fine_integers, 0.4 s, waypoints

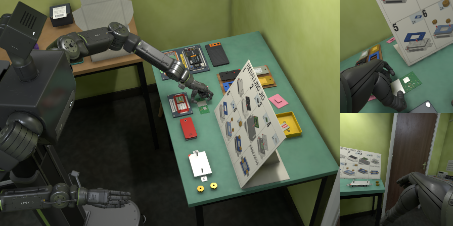R 302 -150 111, 52 50 -70, 85 -29 43, 81, tips 13 -10 103, 18 89 104, 3 90 105, -11 90 102, -24 88 86. L 539 412 19, 10 -30 -95, -94 -35 1, 28, tips 13 -11 91, 13 -67 92, 5 -37 62, -8 -34 55, -18 -33 50. Base. Camera 752 -913 1404, -18 66 -73, 98 16 -10
30239,-14990,11141,-21767,-18369,-12056,8060,1253,-1035,10329,1775,8898,10427,330,8962,10528,-1055,8990,10218,-2363,8785,8576,53899,41163,1876,24017,-16706,3814,2781,1265,-1140,9098,1309,-6672,9173,546,-3688,6219,-799,-3380,5523,-1783,-3283,5017,0,0,0

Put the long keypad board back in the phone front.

30239,-14985,11135,-21760,-18367,-12075,8060,1252,-1034,10330,1776,8898,10428,330,8961,10529,-1056,8989,10218,-2363,8785,8576,53849,41196,-81,24192,-16497,3840,2775,1260,-1141,9099,1312,-6667,9178,547,-3678,6148,-800,-3381,5526,-1741,-3277,4964,16,19,0
